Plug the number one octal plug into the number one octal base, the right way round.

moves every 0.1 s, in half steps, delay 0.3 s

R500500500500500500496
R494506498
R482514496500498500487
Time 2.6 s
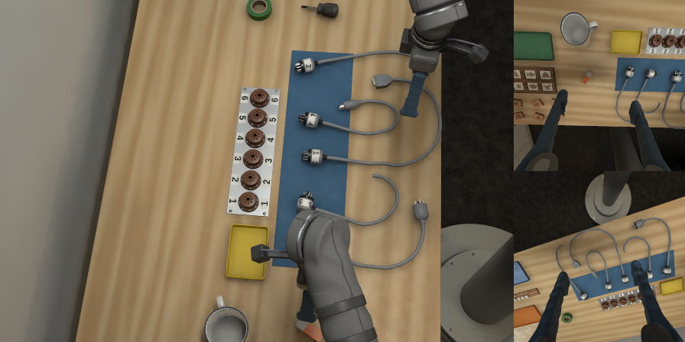C568 R555814424500600500476500403124e597766495 L502818327500600500524500597124e533769251

R466530490498498502500
R450542486498498502474
R434556482498496502500
R420566480498494502488
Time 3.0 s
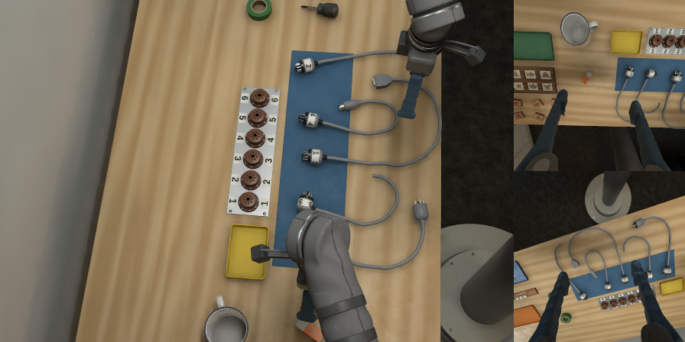C568 R552816424500600500477500403113e595767494 L502818327500600500524500597124e533769251

R410574476496494504500
R406578476496494506487e460552460
R406578476496494506500
R406578474496494506487
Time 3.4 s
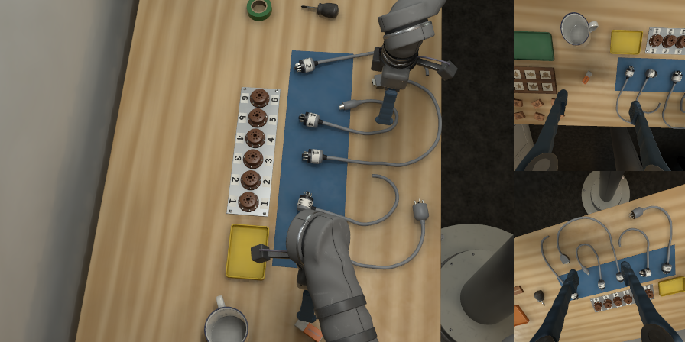C568 R539827420499600498479498402086e588773488 L502818327500600500524500597124e533769251

R406578474496494506500
R406578474496494506491
R412574478496494506500
R422564480498496506495e468522450
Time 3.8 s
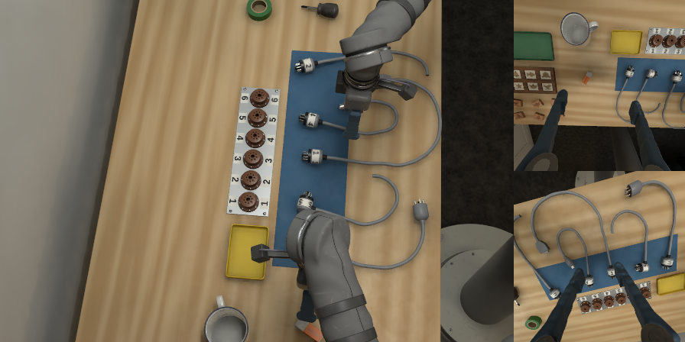C568 R522841415498600495483495402061e581782479 L502818327500600500524500597124e533769251

R436552484498496506500e474514458
R450538486
R468524492
R484512496
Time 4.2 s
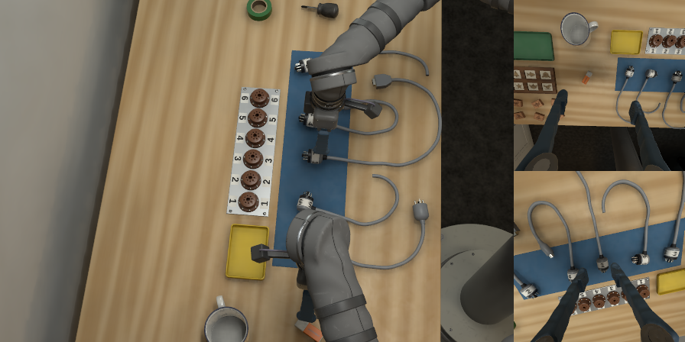C568 R507854412496600494487493401047e574786469 L502818327500600500524500597124e533769251

hold
hold
hold
R500510500
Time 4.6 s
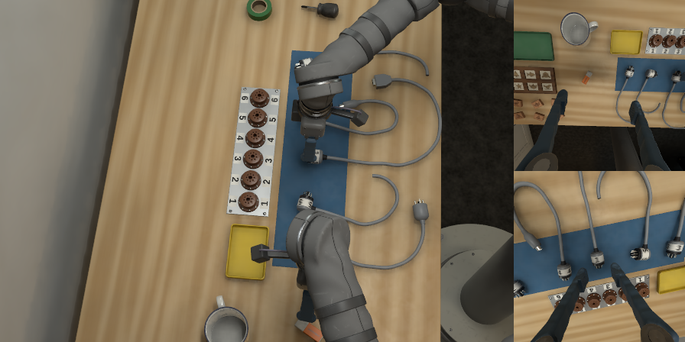C568 R504857411495600493487493401047e573788466 L502818327500600500524500597124e533769251

R500524500
R498540498
R498550498
R498552498
R498548498
